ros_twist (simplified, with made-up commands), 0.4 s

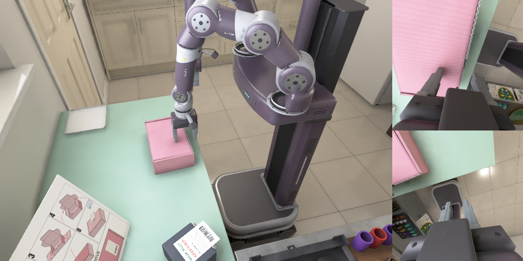R 286 -218 180, 1 0 -100, -10 -99 -1, 28. L 383 33 84, 2 -1 -100, -100 -5 -2, 70. Base. Camera 469 799 833, -12 -72 -68, -98 20 -3

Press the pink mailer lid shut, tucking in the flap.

right_twist: {linear: {x: 0.002, y: 0.000, z: -0.001}, angular: {x: 0.00, y: 0.00, z: 0.00}}
right_gripper: {position: 0.028}
left_twist: {linear: {x: 0.000, y: 0.009, z: 0.044}, angular: {x: 0.00, y: -0.01, z: 0.02}}
left_gripper: {position: 0.070}
cmd_vel: {linear: {x: 0.000, y: 0.000}, angular: {z: 0.000}}
